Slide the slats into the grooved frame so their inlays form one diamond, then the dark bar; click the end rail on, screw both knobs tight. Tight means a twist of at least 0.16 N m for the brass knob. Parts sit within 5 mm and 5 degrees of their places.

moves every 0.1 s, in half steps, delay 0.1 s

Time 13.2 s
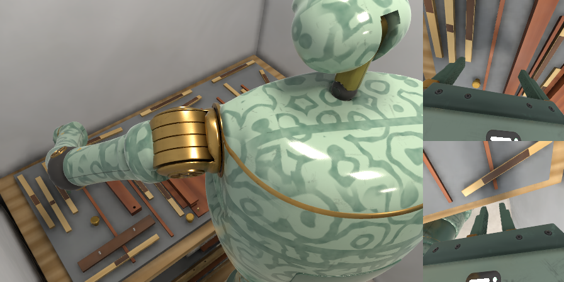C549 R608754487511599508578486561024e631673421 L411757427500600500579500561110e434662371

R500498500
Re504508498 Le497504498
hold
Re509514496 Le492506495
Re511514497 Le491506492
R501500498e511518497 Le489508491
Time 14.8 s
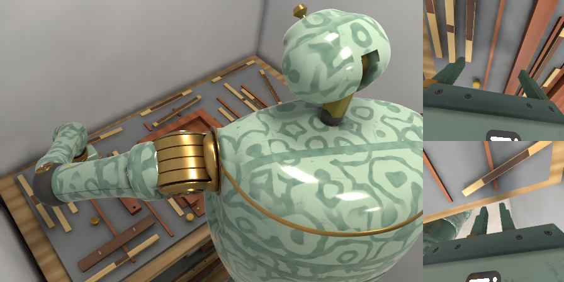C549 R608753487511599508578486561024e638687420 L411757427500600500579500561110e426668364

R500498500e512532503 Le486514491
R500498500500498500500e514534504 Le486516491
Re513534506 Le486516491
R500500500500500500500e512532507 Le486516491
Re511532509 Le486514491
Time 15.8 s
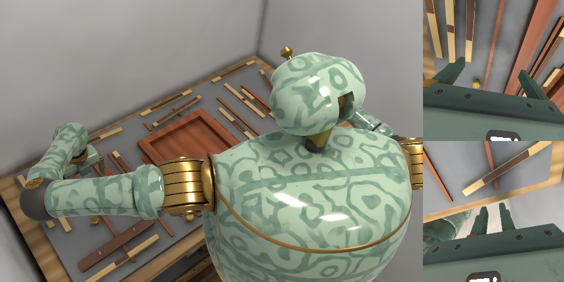C549 R608753487511599509578486561024e645704423 L411757427499600500579500561110e419676360

R500500500e510528514 L500500500e492514495
Re509528515 Le492514495
Re511526516 Le492514495
Re511524516 Le493514496
Re511522516 Le493514496
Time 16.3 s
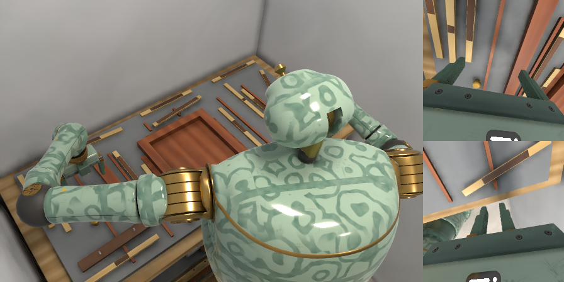C549 R608753487511599509578486561024e648712427 L411757427499600500579500561110e417679358

Re513520517 Le493512496
Re513518520 Le495512497
R500500500e513516520 L500500500501498498500e496512495
Re513514520 Le496512495
Re513514520 Le497512498
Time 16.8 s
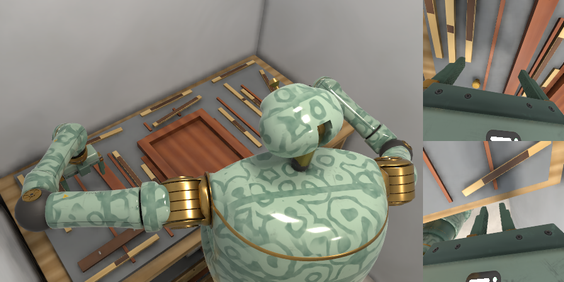C549 R608753487511599509578486561024e651717432 L411757427500600501579500561110e415683357

Re515512521 Le497512498
Re515510521 Le499512497
Re515508521 Le499510497
Re515506521 Le501510498
R498500499e513506520 L499500497e501510498
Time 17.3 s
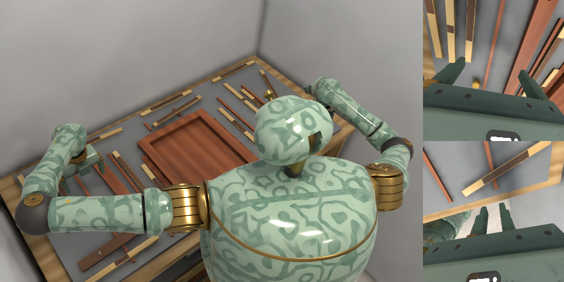C549 R608753487511599509578486561024e655720437 L411757427500600501579500561110e415685356

Re512506519 Le501510498
Re512506519 Le503510499
Re512506519 Le503510499
R501500498e512506519 Le504508500
R501500498e510506518 L500500500e506508501
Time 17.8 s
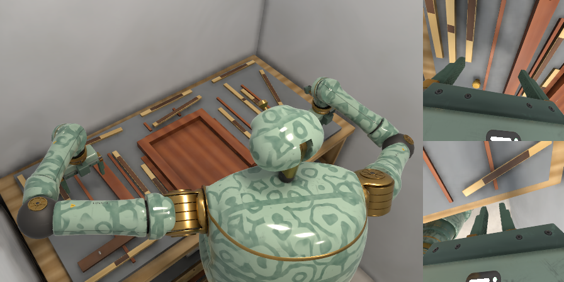C549 R608753487511599509578486561024e659722443 L411757427500600501579500561110e415688356

Re510506518 Le506510501
Re508504514 Le507508500
R500500500e506504513 Le506506499
R500500500e505504510 Le504506500
Re504506509 Le504508500
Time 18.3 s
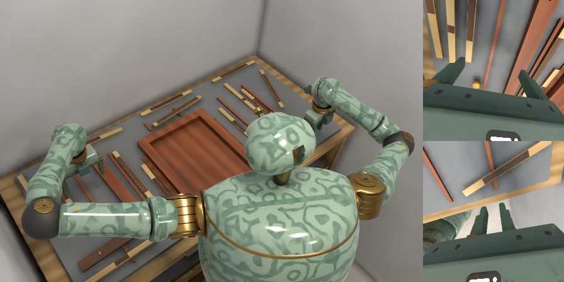C549 R608753487511599509578486561024e661723447 L411757427500600501579500561110e417689355

Re505504508 Le504506500
Re505504508 Le504506500
Re503504507 Le504506500
R498502499e503504507 Le504504500
Re501502506
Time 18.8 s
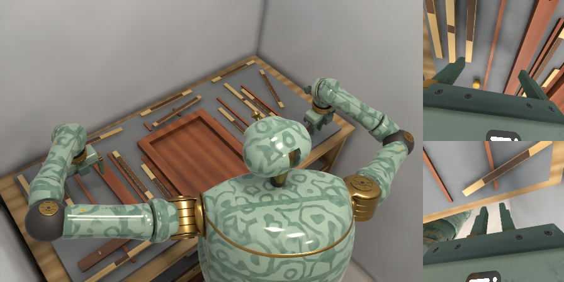C549 R608753487511599509578486561024e662724449 L411757427500600500579500561110e418691355

L500502500
Re501502503 Le502504501
hold
hold
hold
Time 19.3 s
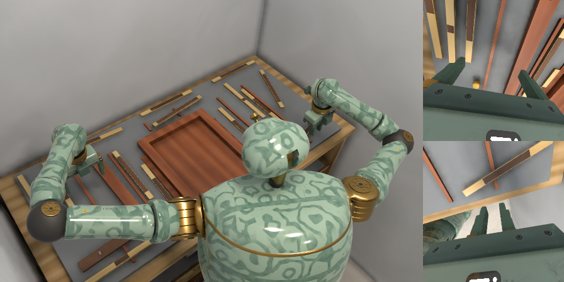C549 R608754487511599508578486561024e662724450 L411757427500600500579500561110e419692355

R501500498 L499500497
hold
hold
R493502507 L490502496500500500460
R484504521e486494515 L479504492500500500460
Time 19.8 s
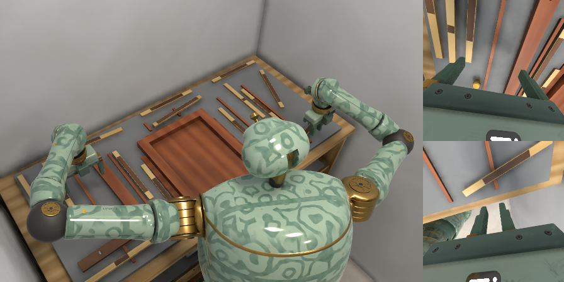C549 R608754487511599508578486561024e662724450 L411757427500600500579500561110e419692355

R468508544e469488528 L459508486500500500460
R455512561e452486539 L441510482500500500460
R442514574e436488545 L422512474499500502470
R436516583e424500546 L414516472
R435516589502498501500 L418514472
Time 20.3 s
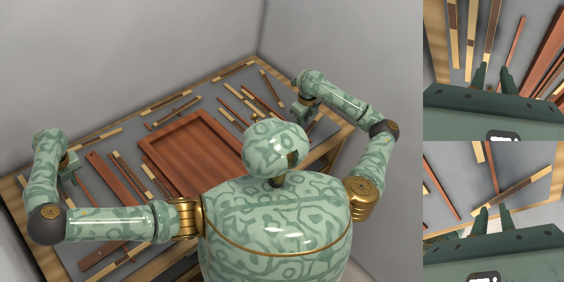C549 R597757502511599508578486561024e652721458 L396759422500600500579500561029e419694354

R436518587 L431512475
R440516580 L451508484
R446514570 L470506491
R462510549 L487502494
R476506530
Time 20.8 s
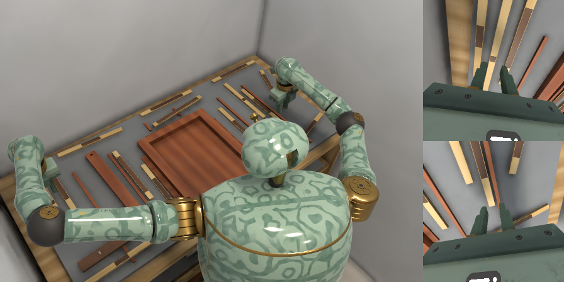C549 R581761523511599508577486562024e627724468 L382762418500600500579500561029e417697355

R489502514
hold
hold
R501500498
L500500500
L500508500
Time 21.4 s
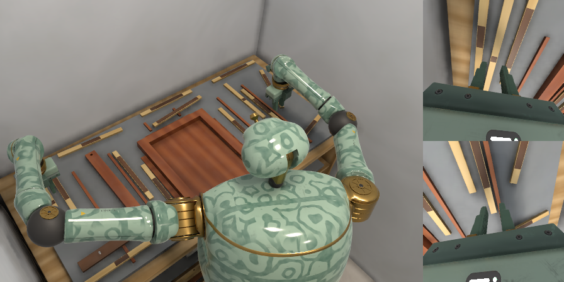C549 R579761525511599509577486562024e621725469 L382762418499600500579500561029e417697355

L503520499
L504536500500502500500
L504548500
L504548500
L503540499502500501500
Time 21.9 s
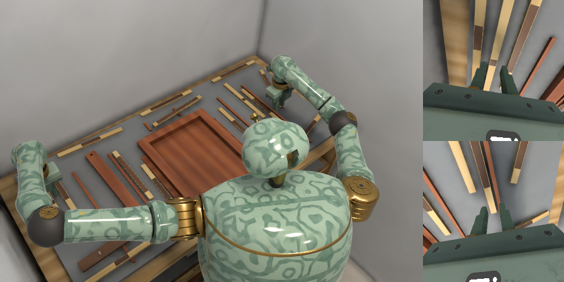C549 R579761525511599509577486562024e622725469 L382769418500600500579500561029e417699356

L503530499
L501522498
L501512498
hold
L501500498500500500484
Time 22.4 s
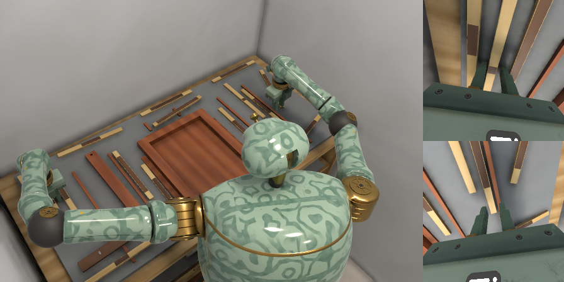C549 R579761525511599509577486562024e622725469 L383777418499600501579500561029e416701357

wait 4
L500500500500500500495
hold
hold
hold
L500488500
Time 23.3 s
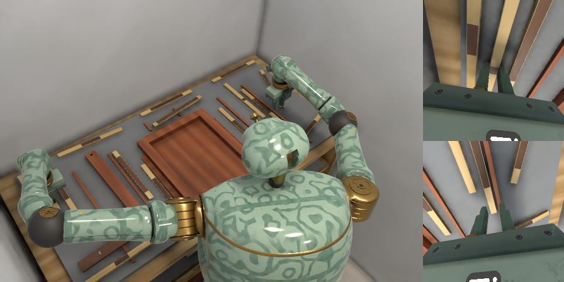C549 R579761525511599509577486562024e622725469 L383777418499600501579500561017e416701357

L500472500
L504446500500502500500e506490487
L514428500500506500500e507480488
L542436508500516500500e511476483
L573458515500528500500
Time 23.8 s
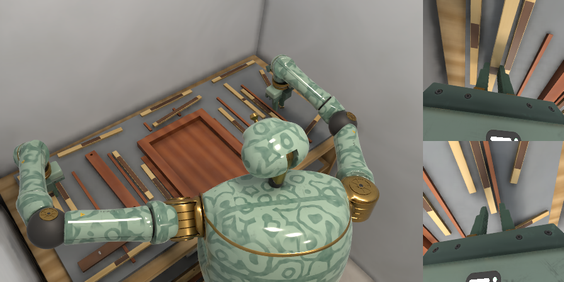C549 R579761525511599509577486562024e622725469 L384767418499600501580500559017e417698355

L588480518500536500500
L593494518499538497500
L594500519499538497500
L596502520501538498500
L596502520501538498500e495512508
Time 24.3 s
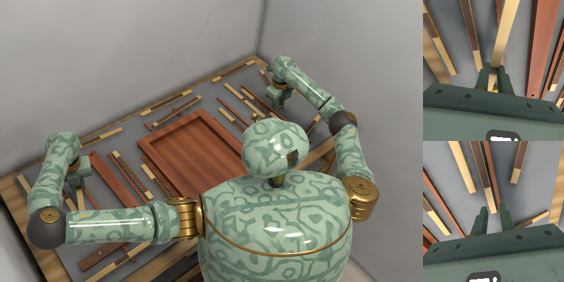C549 R579761525511599509577486562024e622725469 L406762422499600500595501532017e419694352

L596500520499538497500e489520517
L596502520499538497500e486526522
L597502518501536498500e485532528
L595502517500536500500
L594500519500538500500
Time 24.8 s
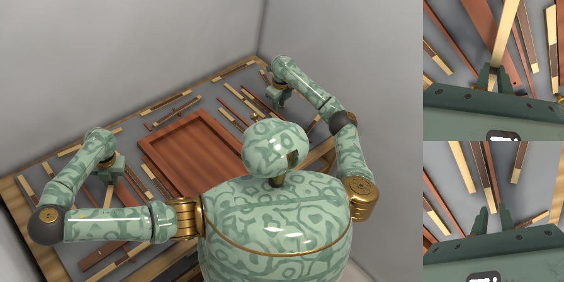C549 R579761525511599509577486562024e622725469 L434762428499600501600501495017e416700357

L594502519499538497500
L595502517499536497500e491650593
L594502519498536499500e504640606
L594500523502538501500e517584612
L595498522502540501500e520532604
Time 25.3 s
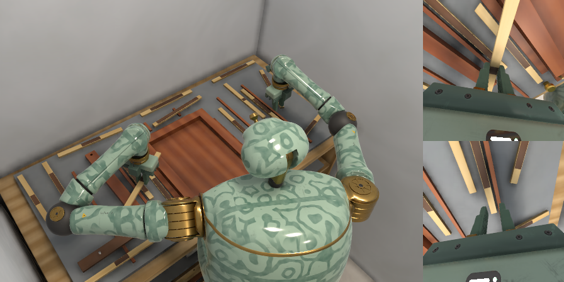C549 R579761525511599509577486562024e622725469 L458763433500600500592500462017e413728377

L595500517500538500500e523506602
L595500517498538499500e531494602
L595500517498538499500e536486601
L589500516500536500500e540482594
L580500515501532498500e543490581
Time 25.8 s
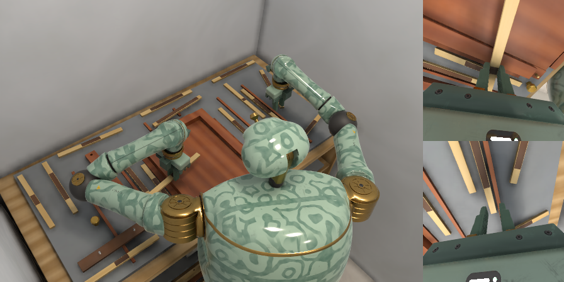C549 R579761525511599509577486562024e621725469 L483763438499600500574501432017e421730405

L561500512499524497500e536496560
L539500506499514497500e524496537
L518500502
hold
L501498498500500500500
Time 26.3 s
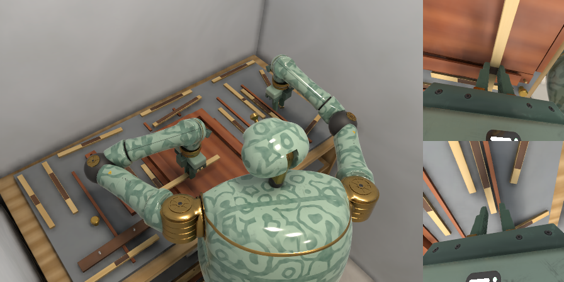C549 R579761525511599509577486562024e622725469 L494763441500600500562500422017e429728420

hold
hold
L514502497
L529504495
L554506489
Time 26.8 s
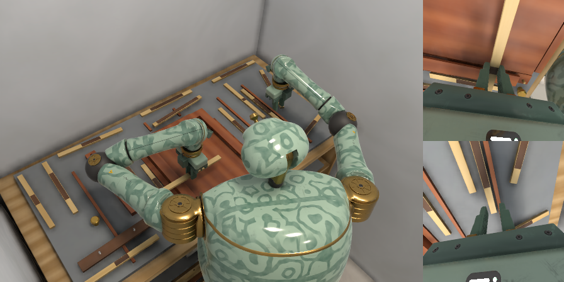C549 R579761525511599509577486562024e622725469 L496764440500600500562500422017e429728421

L578508485
L597512481e579506573
L605514479499500497500e592510572
L604514478e596510562
L592514482e590510549
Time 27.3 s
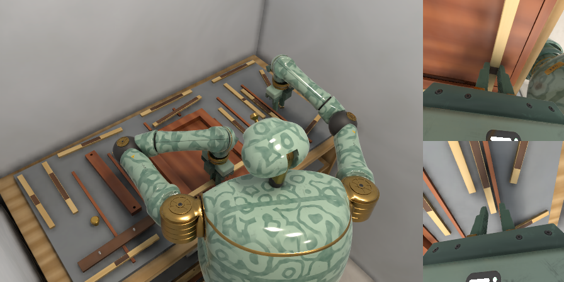C549 R579761525511599509577486562024e621725469 L516766437499600500562500422017e447728437

L562522487
L535532493
L511540497
L501538503
L490524512
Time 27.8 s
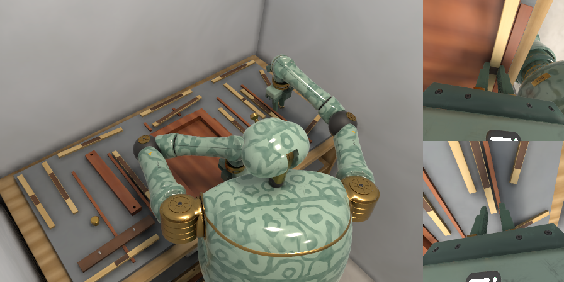C549 R579762525511599509577486562024e621725469 L531775434500600499562499422017e461734444

L481508523
L474508531e475518484
L469508537e473520483
L460506548e467516477
L449506562
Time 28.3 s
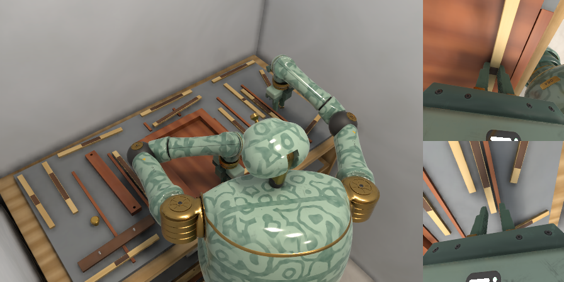C549 R579762525511599509577486562024e622725469 L526776440501600499562498422017e456738440

L444506571
L440506573
L439504575e474516477
L439504575
L442504574
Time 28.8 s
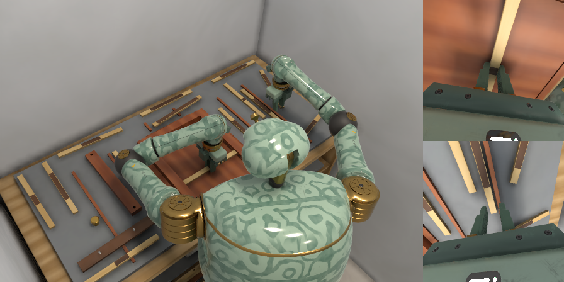C549 R579761525511599509577486562024e621725469 L512776457501600499562498422017e447740434

L442502574
L442502574
L442502574e502512497
L442502574e509514501
L443500573e513510506
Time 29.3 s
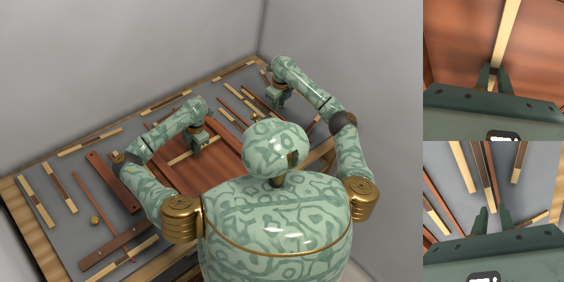C549 R579761525511599509577486562024e621725469 L497776476501600499562499421017e445742432

L444500571e514502511
L449500567e513490513
L461500551e511488512
L474500533500500500510
L488500516500500500504
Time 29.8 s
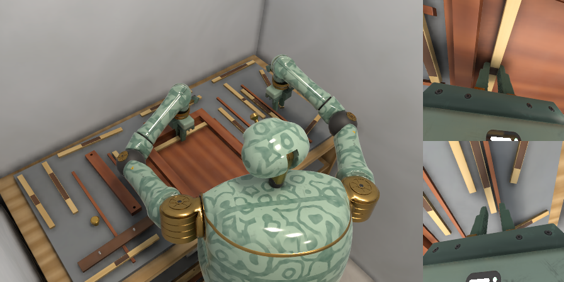C549 R579761525511599509577486562024e621725469 L484776493501600499562499422017e448741434

L497498505502500501500
hold
L498496499
L498486499
L498468499500500500509
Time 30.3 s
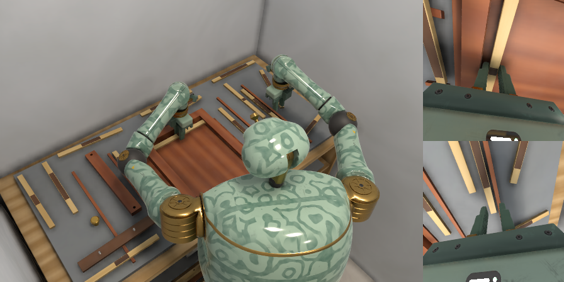C549 R579761525511599509577486562024e621725469 L482776495501600499562499421021e449741435

L494444494500496500500
L481428486500492500500
L451442465500480500500
L422470447500468500500
L406490439500462500500e425490432
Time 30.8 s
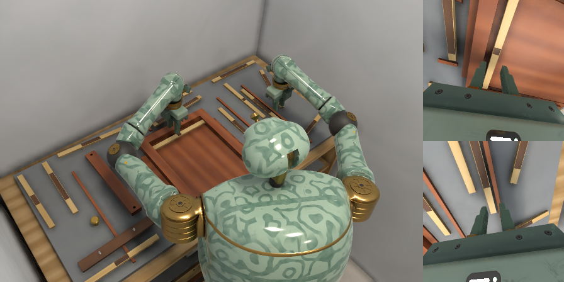C549 R579761525511599509577486562024e621725469 L477763492500600500567500426030e442730433

L403496437498462499500e430496423
L404500435498462499500e435494419
L404500435500462500500e442490416
L404500435500460500500e448490413
L403498437498460499500e457488414
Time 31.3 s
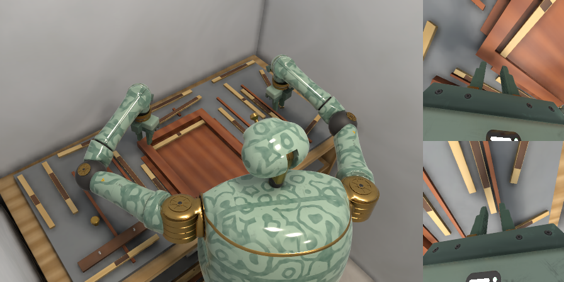C549 R579761525511599509577486562024e622725469 L450762474501600501590500457030e424728413

L403498437497462501500
L404500435499462502500
L406498436500462500500
L406498436500462500500
L403498437499462502500
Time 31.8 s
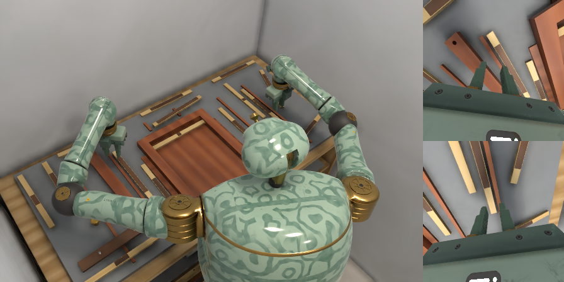C549 R579761525511599509577486562024e621725469 L424761457501600501600499491030e415724390

L404498438499462502500
L406498436500462500500
L406498436500462500500
L404498435499462502500
L406498436499462502500
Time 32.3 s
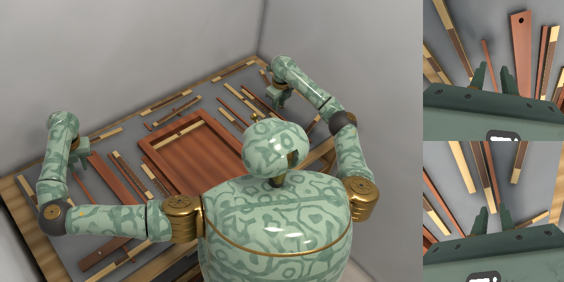C549 R579761525511599509577486562024e621725469 L399761440500600500596499526030e413718372

L406500436500462500500
L407500437500462500500
L414498441499464502500
L423498449499468502500
L443498462499478502500
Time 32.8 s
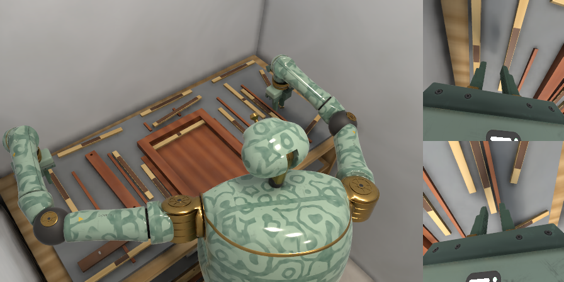C549 R579761525511599509577486562024e621725469 L377761426500600500584500555030e413714364

L465500476499486502500
L485498490
L497498498
hold
hold
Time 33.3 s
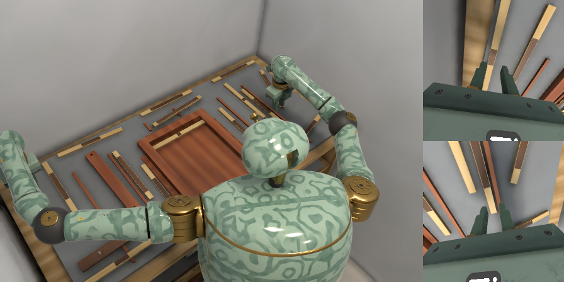C549 R579761525511599509577486562024e621725469 L368761420500600500577500564030e413714365

hold
hold
L500510500
L501522498502500501500
L499538497
L499550497502500501500
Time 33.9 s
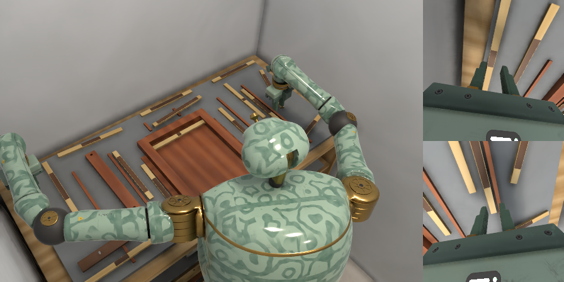C549 R579761525511599509577486562024e621725469 L368764420499600500577500564030e413714364

L499552497
L499544497
L499532497
L500522500
L500512500
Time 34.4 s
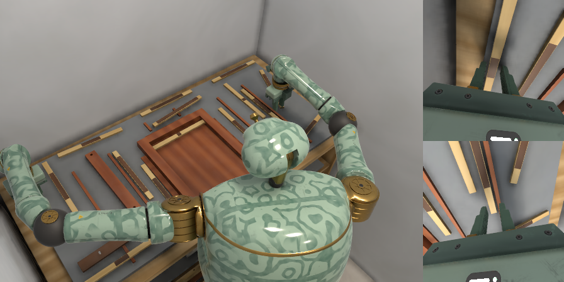C549 R579761525511599509577486562024e621725469 L368776420499600500577500564030e413715364

hold
hold
L501500498500500500482
hold
hold
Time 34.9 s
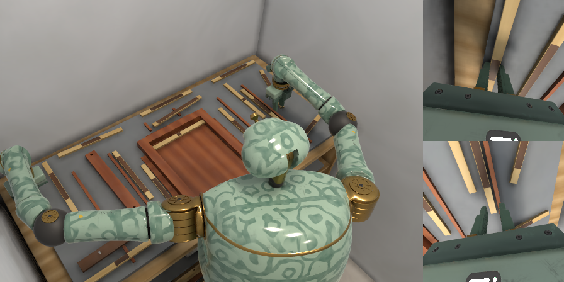C549 R579761525511599509577486562024e621725469 L368777420499600501577500564017e413715364

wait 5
L501498498
L501486498
L500470500
L506444501502502501500
L519426503500506500500
L551436506500518500500e503490476
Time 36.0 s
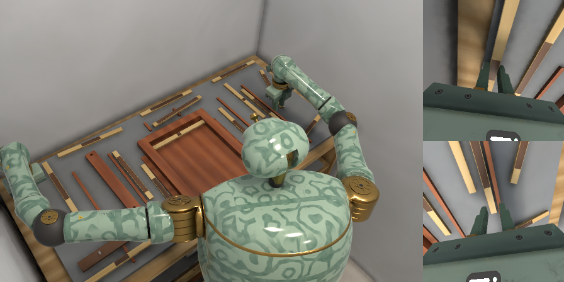C549 R579761525511599509577486562024e621725469 L368773420499600501577500564017e413714363

L582460512500530500500
L601482516501536498500
L607496518499538497500
L608502516499540497500
L608502516499540497500
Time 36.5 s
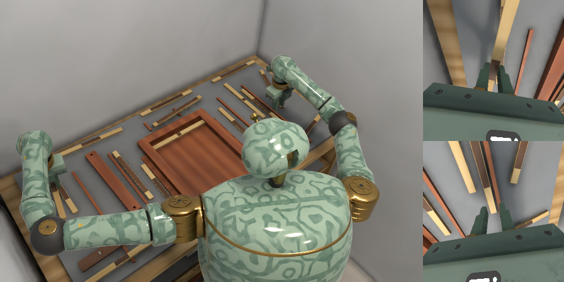C549 R579761525511599509577486562024e621725469 L389761423498600501591501542017e415710355

L608502516499538497500
L610502517498538499500
L610502517498540499500
L610502517499540497500
L610502517501540498500
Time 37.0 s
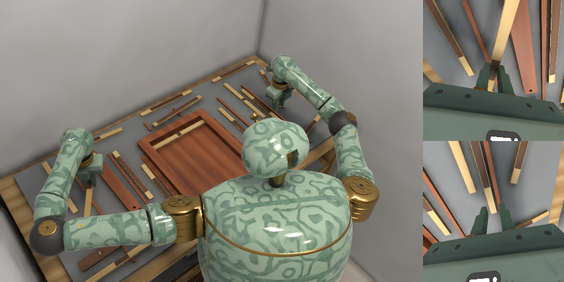C549 R579761525511599509577486562024e621725469 L417762428499600500600501508017e415709355

L610502517501540498500
L609502519499538497500
L609502519499538497500
L610502517498540499500
L610502517500540500500e502544595
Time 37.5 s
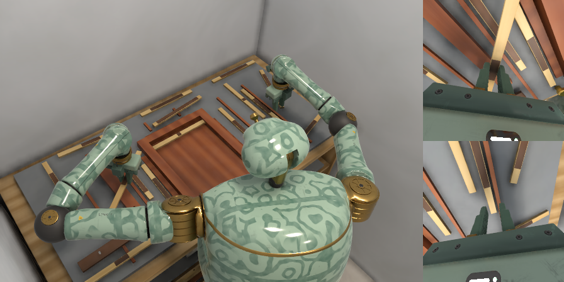C549 R579761525511599509577486562024e621725469 L442762432499600501597501476017e413716368

L608502516500538500500
L608500516500538500500
L608500516498538499500
L607500518499538497500
L599500515499536497500
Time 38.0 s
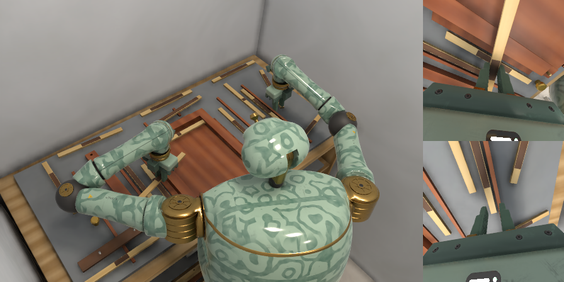C549 R579761525511599509577486562024e621725469 L471763436499600500582501443017e417726397

L590500511500532500500
L567500509500524500500
L542500505501516498500
L518500502
hold
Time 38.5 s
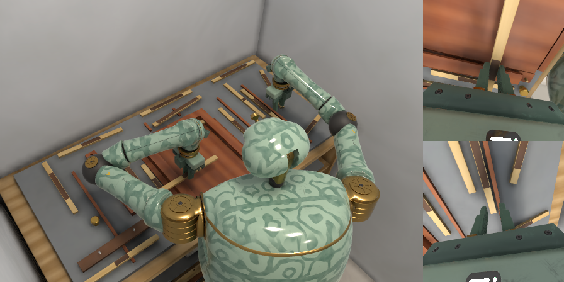C549 R579762525511599509577486562024e621725469 L494764440499600500563500422017e428728419

hold
hold
L512500496
L528502494
L553506491e540506546
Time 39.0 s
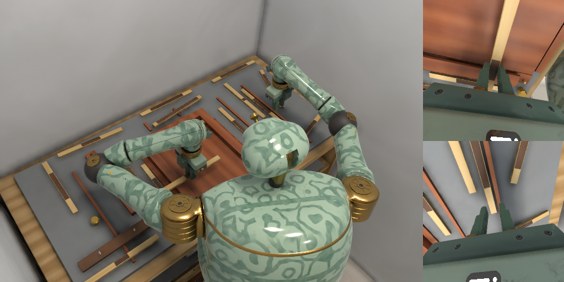C549 R579761525511599509577486562024e621725469 L496764440500600500562500422017e429728420

L577508487e559508563
L595510484e578504575
L603512482e588504574
L602514481499500497500e593506566
L592514485e589508551
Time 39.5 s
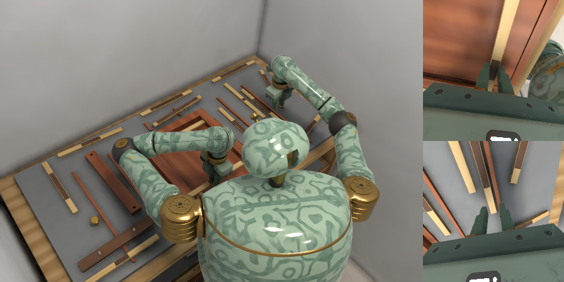C549 R579762525511599509577486562024e621725469 L518767436499600500562500422017e446729436

L567520488e565518531
L540528492
L518538495
L504538500
L492526509
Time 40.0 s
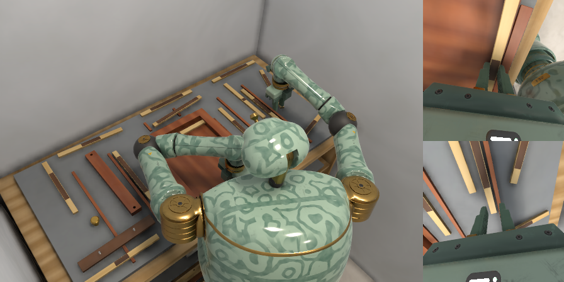C549 R579762525511599509577486562024e621725469 L531773434500600500562500422017e461734444

L483512520
L476510527
L472510534e476518482
L465508544e471520479
L456508555e465516476
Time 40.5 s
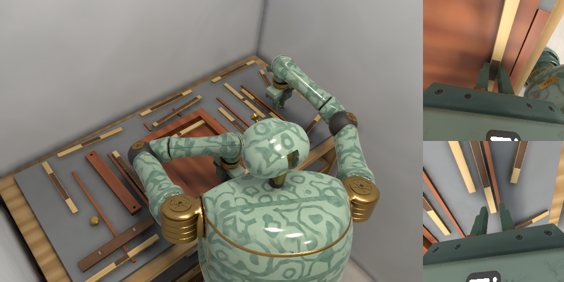C549 R579761525511599509577486562024e622725469 L527776439501600499562499422017e456738440

L448508564e463514472
L442506570e465514473
L440506573e471514475
L440506573e478512479
L440506573e483510482
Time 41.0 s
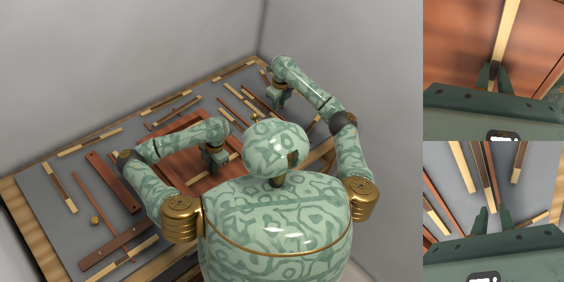C549 R579761525511599509577486562024e622725469 L513776457501600499562499422017e448741434

L443504573e489510488
L443504573e494510491
L443504573e499510494
L443502573500500500500e504508498
L441502572e508506503
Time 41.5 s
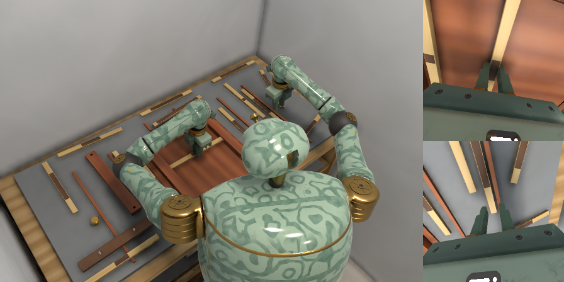C549 R579761525511599509577486562024e621725469 L498776475501600499562499422017e445742432

L445502569e506494509
L449502562e507490511
L460500548
L473500532502500501510
L488500516501500503504
